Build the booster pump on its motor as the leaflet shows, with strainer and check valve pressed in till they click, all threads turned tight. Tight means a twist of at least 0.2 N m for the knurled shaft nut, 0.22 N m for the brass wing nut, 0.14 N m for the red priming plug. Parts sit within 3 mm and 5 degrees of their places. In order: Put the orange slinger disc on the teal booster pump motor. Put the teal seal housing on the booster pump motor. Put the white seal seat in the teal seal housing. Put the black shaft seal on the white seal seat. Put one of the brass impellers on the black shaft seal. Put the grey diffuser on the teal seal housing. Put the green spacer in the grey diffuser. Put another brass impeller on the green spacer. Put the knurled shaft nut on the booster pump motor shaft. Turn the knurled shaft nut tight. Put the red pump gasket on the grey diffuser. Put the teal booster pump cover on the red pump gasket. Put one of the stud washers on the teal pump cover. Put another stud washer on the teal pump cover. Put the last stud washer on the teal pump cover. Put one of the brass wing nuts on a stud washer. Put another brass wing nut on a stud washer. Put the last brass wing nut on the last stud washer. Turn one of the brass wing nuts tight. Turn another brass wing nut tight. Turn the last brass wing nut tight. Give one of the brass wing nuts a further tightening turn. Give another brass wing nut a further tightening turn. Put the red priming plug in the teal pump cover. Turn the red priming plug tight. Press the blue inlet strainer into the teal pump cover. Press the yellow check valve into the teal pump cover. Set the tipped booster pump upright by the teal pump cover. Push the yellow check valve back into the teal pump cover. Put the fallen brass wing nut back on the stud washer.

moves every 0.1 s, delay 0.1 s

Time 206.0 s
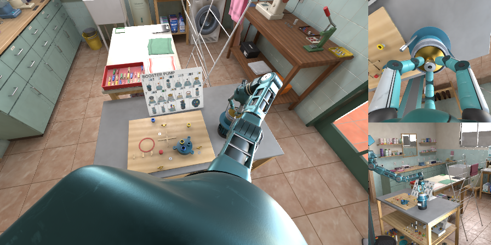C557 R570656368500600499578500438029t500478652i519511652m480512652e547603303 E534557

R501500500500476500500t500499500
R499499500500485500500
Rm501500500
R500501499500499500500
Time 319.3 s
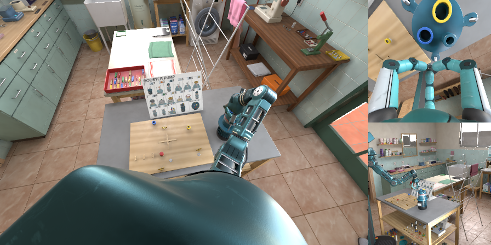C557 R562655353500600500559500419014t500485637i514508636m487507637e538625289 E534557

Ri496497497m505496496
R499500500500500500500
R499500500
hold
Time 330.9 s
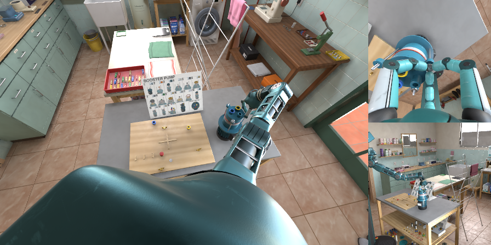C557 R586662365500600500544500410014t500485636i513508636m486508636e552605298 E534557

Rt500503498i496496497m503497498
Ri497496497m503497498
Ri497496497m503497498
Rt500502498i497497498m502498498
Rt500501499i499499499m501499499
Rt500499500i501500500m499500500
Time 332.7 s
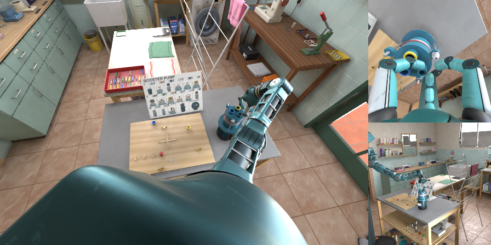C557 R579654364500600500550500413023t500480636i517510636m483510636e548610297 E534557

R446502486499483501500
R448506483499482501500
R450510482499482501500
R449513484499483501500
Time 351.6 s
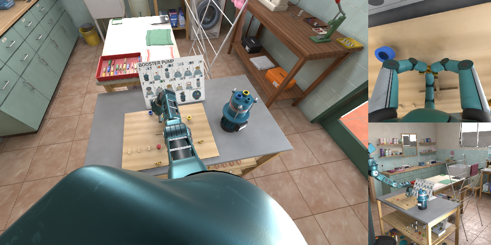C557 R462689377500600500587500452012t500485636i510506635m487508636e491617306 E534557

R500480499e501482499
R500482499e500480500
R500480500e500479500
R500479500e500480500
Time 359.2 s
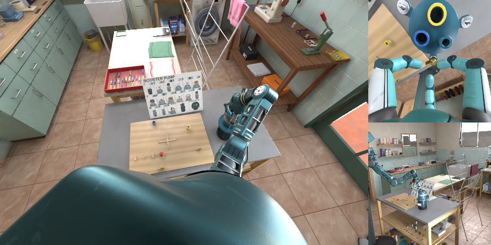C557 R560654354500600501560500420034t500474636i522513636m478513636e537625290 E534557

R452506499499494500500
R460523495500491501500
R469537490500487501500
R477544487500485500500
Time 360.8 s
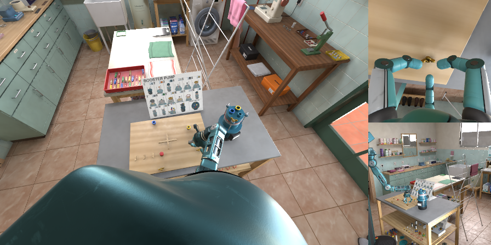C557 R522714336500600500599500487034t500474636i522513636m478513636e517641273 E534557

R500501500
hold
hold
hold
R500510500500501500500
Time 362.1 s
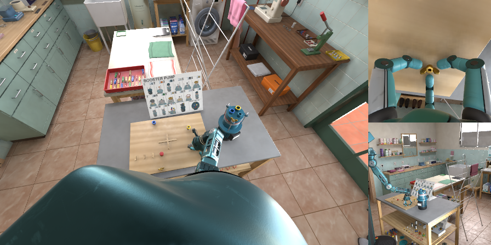C557 R522724335500600500599500489034t500475636i522513636m478513636e518640277 E534557

Rm504498500
Rt500503500i496498500m504498500
Rt500503500i496498500m504498500
Ri496498500m504498500
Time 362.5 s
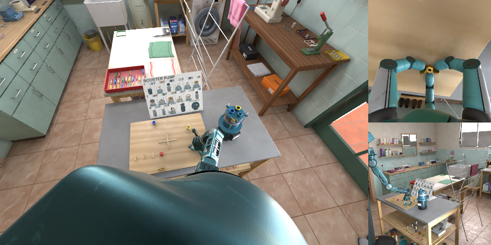C557 R522724335500600500599500489024t500480636i518510636m482510636e518640276 E534557

Rt500503500i496498500m504498500
Rt500504500i496498500m504498500
Rt500504500i496498500m500500501
Rt500499500i496497500m499500500
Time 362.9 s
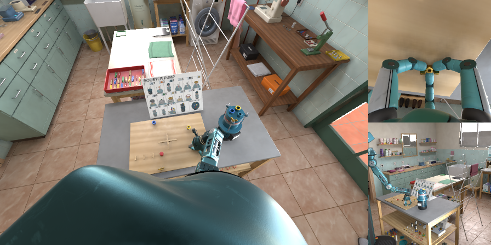C557 R522724335500600500599500488015t500484637i514508637m486508637e518640276 E534557

Ri495497500
R500501500t500500499i499500499m501499499
Rt500503499i498499498m504498498
Rt500506497i496498496m507496496
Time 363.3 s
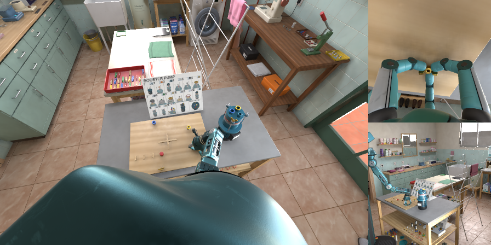C557 R522724335500600500599500488014t500484636i510506636m485509637e518640277 E534557

Rt500505498
hold
hold
R501493500
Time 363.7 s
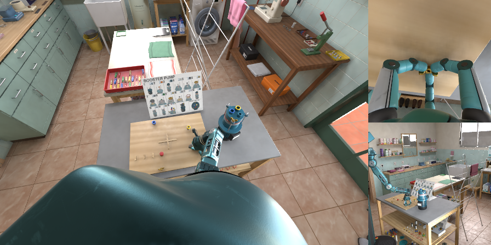C557 R522724335500600500599500488011t500486636i510506635m486508636e518640277 E534557

R503486499500502500500
R510478495500506500500
R518471490500510500500
R525464487500514500500
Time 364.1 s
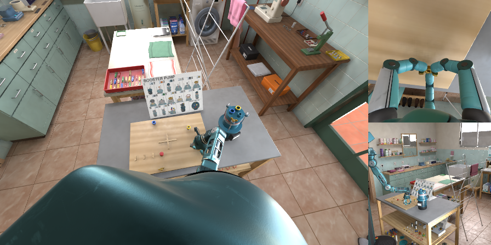C557 R525717334500600500599500483011t500485636i510506635m486508636e518641273 E534557

R530460485500517500500
R532458484500518500500
R533457484499519500500i497499499
R533458485499519500500
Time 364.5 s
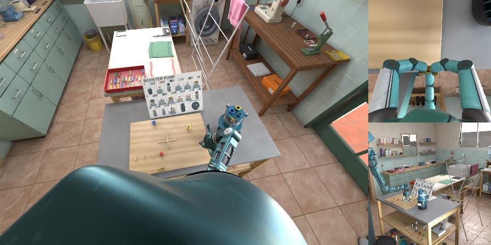C557 R537700328500600501591500459011t500485636i510506635m486508636e519644264 E534557

R534458486499518500500
R534457490500518500500
R535457495500518500500
R535459506499517500500
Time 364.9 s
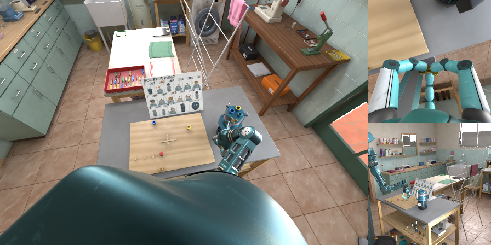C557 R552681323500600501577501436011t500485636i510506636m486508636e523644263 E534557

R535462516499516500500
R535463522499516500500
R535464524500516499500
R534468529500514499500
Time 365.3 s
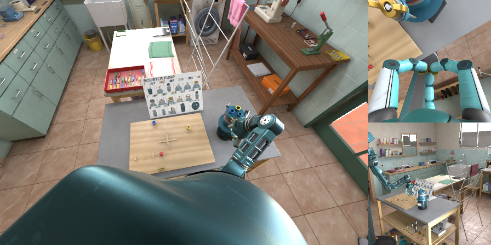C557 R566665329499600500560500420011t500485636i510506636m486508636e535638271 E534557

R532475535500512500500
R528483543500510500500
R525490548501508499500
R521495550501506499500
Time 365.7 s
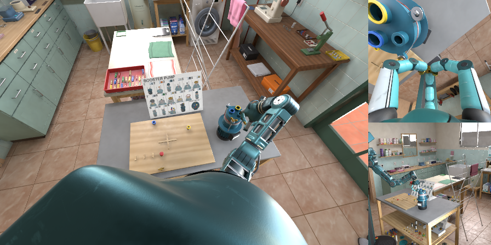C557 R579656345499600499545500411011t500486636i510506636m486508636e546625284 E534557

R518498548501504499500
R513500539501503499500
R509501527501502499500
R505501514
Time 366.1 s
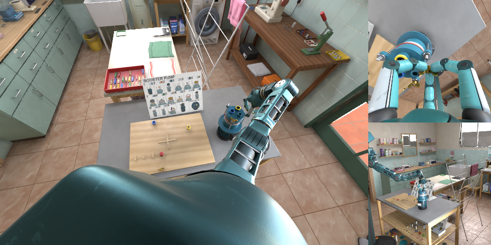C557 R586655363499600499539500408011t500485636i510506636m486508636e552608296 E534557

hold
hold
hold
hold
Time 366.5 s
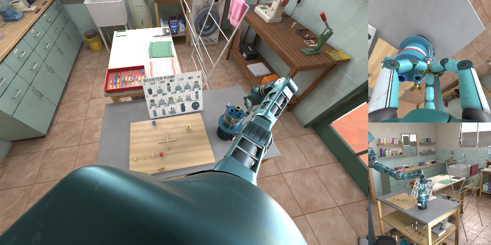C557 R587655366500600500539500408011t500486636i510506636m486508636e553604299 E534557

hold
hold
hold
R500507500
R499514500
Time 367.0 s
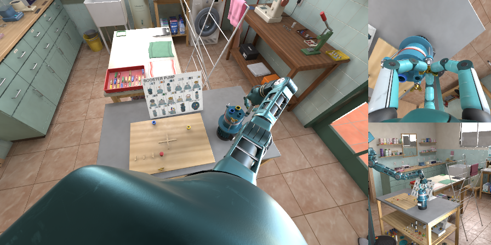C557 R587655366500600500539500408011t500486636i510506636m486508636e553604298 E534557

R499514500
R500509500
R501505500
hold
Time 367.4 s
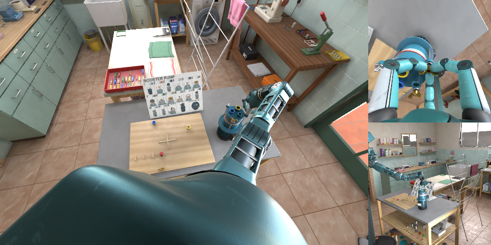C557 R587660366500600500539500408011t500486636i510506636m486508636e552605298 E534557

R500499500
hold
hold
R500503500
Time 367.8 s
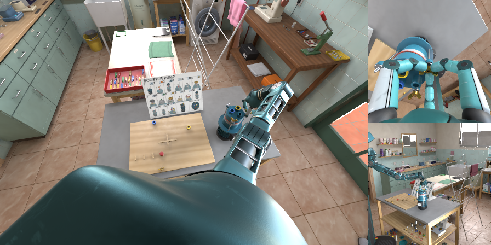C557 R587660366500600500539500408011t500486636i510506636m486508636e552605298 E534557

R500505500
Rt500504497i497500499m506498497
Ri497499499m506498497
Ri497499498m506498496
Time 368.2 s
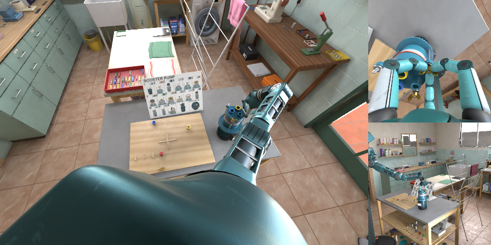C557 R587661366500600500539500408011t500486636i510506636m486508636e552605298 E534557

Ri497499498m506498496
Rt500503498i498500499m505498498
Rt500501500i499500500m502499500
Rt500499500i501500500m500500501
Rt500498500i501501500m499501500
Rt500498500i502501500m498501500
Rt500497500i503502500m498501499
Rt500494500i507504500m495503499
Rt500490500i510506500m492504500
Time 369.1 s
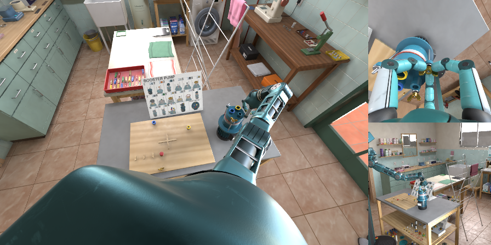C557 R587662366500600500539500408016t500483636i512507636m484509636e552605298 E534557

Rt500493500m495503500
Rm497502501
hold
hold
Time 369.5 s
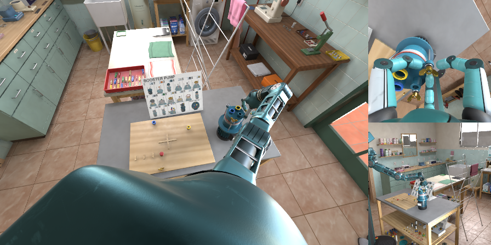C557 R587662366500600500539500408033t500475636i521512636m478513636e552605298 E534557

R500498500t500500501
R499488500
R495478500500499500500
R477479502500492500500
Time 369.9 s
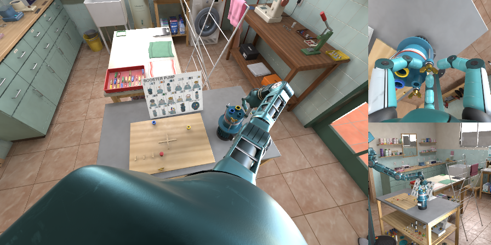C557 R587660366500600500539500408034t500474637i522513636m478513637e552605298 E534557

R458486503500485500500
R447492504499481500500
R445494504499481500500
R445495503500481501500
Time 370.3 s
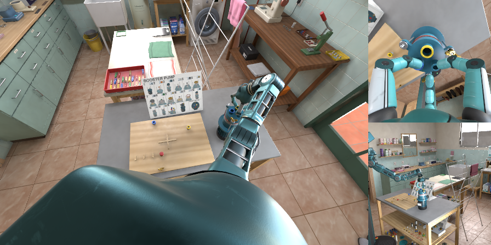C557 R569652367501600500558500419034t500474637i522513636m478513637e545611299 E534557

R446495501500481501500
R445495500499481501500
R444498499499481500500
R444505502500482500500
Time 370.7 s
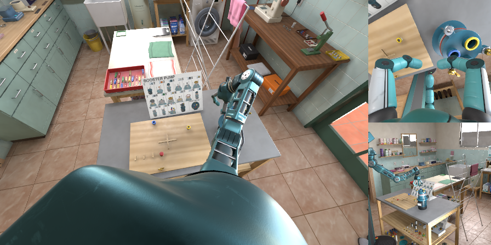C557 R546650367500600500578500438034t500474637i522513636m478513637e535616300 E534557

R445513504500483501500
R448520501499483501500
R451526493499482501500
R455529485500481501500
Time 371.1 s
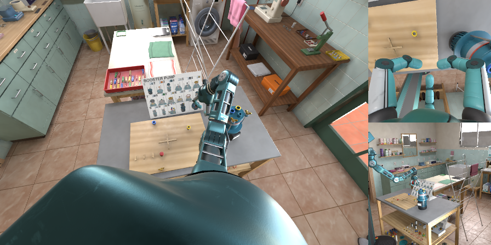C557 R523657367500600500592499460034t500474637i522513636m478513637e524621301 E534557

R459530479500481501500
R462531473500481500500
R465531470500481500500
R466532467500481500500
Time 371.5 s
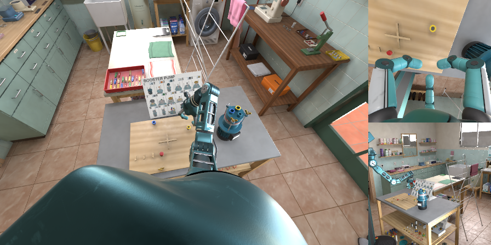C557 R506670358500600500599500488034t500474637i522513636m478513637e514629294 E534557

R467532466500481501500
R469531465500481501500
R470531464499481500500
R470532463499481500500
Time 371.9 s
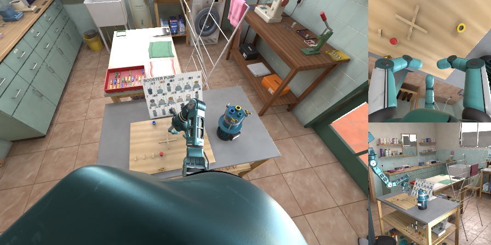C557 R492683343500600500599500516034t500474637i522513636m478513637e508638282 E534557

R470532463500481500500
R471532462500481501500
R471531462500482501500
R472531462500482500500
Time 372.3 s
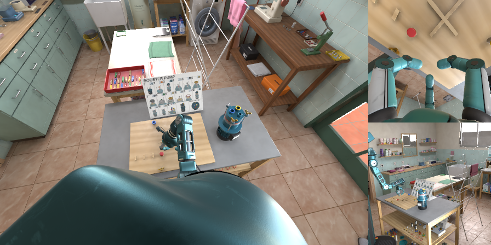C557 R480697327500600500590500543034t500474637i522513636m478513637e503643270 E534557

R472531461500481500500
R473530462499482501500
R475528465499483500500
R480523472500487500500
